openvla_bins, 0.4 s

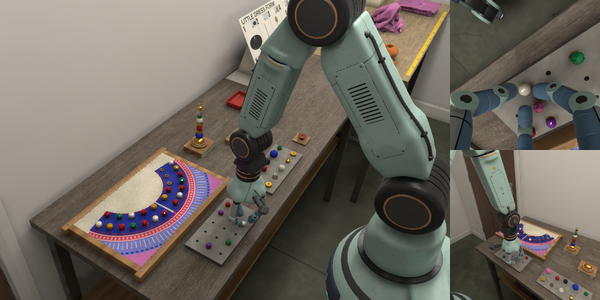R 48 176 1074, -4 79 62, -99 -10 7, 22, tips 0 -19 147, 16 10 147, -17 10 146. Base. Camera 1646, 5 -78 -62

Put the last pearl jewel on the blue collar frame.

128 139 137 128 128 128 41 128 128 128 128 128 128 128 128 128 128 128 128
